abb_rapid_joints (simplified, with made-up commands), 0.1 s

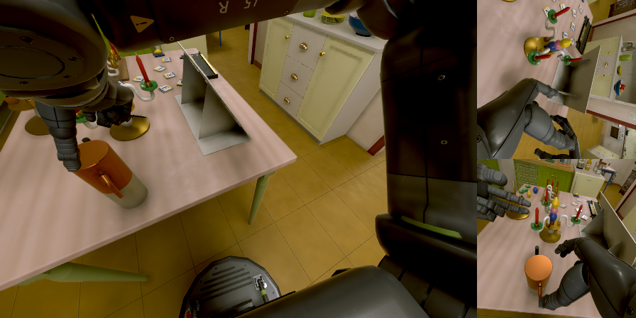R joints 139 8 -89 109 -92 73 -60, 369 146 243, 2 43 -90, 100 -6 -1, 89, tips 16 -5 124, 23 98 125, 7 99 125, -10 41 63, -21 39 57. L joints 127 81 -86 105 135 -65 100, 439 257 335, 6 -100 -3, -68 -6 73, 89, tips 15 6 124, 23 -96 127, 6 -100 125, -10 -41 66, -21 -39 60. Torso joints 209. Base. Camera 132 -21 423, 58 -21 -78, -28 -96 4
T_ROB_R: MoveAbsJ [138.5,7.8,-88.8,108.7,-92.1,73.4,-59.9], v10, fine, tool0;
T_ROB_R: g_MoveTo 88.7;
T_ROB_R: Set_thumb [15.6,-5.3,123.9];
T_ROB_R: Set_index [23.5,98.2,125.2];
T_ROB_R: Set_middle [6.6,98.8,125.0];
T_ROB_R: Set_ring [-9.8,40.8,62.7];
T_ROB_R: Set_little [-21.4,39.5,57.0];
T_ROB_L: MoveAbsJ [126.7,81.4,-86.5,105.0,134.6,-65.2,100.1], v10, fine, tool0;
T_ROB_L: g_MoveTo 89.1;
T_ROB_L: Set_thumb [15.2,6.4,124.4];
T_ROB_L: Set_index [23.1,-95.7,127.2];
T_ROB_L: Set_middle [6.2,-99.6,125.5];
T_ROB_L: Set_ring [-9.6,-40.6,66.1];
T_ROB_L: Set_little [-21.4,-39.3,59.7];
Set_torso [209.2];
Set_base [0.0,0.0,0.0];

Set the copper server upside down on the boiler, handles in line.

T_ROB_R: MoveAbsJ [140.7,10.9,-86.3,111.5,-88.7,75.3,-60.3], v300, fine, tool0;
T_ROB_R: g_MoveTo 87.9;
T_ROB_R: Set_thumb [15.1,-5.0,123.8];
T_ROB_R: Set_index [23.4,97.8,125.2];
T_ROB_R: Set_middle [6.6,98.5,125.0];
T_ROB_R: Set_ring [-9.8,40.5,64.8];
T_ROB_R: Set_little [-20.7,38.8,59.7];
T_ROB_L: MoveAbsJ [126.7,81.5,-86.5,104.9,134.6,-65.3,100.0], v10, fine, tool0;
T_ROB_L: g_MoveTo 89.4;
T_ROB_L: Set_thumb [15.3,6.3,124.4];
T_ROB_L: Set_index [23.7,-100.1,125.6];
T_ROB_L: Set_middle [6.2,-100.4,125.1];
T_ROB_L: Set_ring [-9.6,-40.7,66.2];
T_ROB_L: Set_little [-21.3,-39.0,59.6];
Set_base [0.0,0.2,0.0];
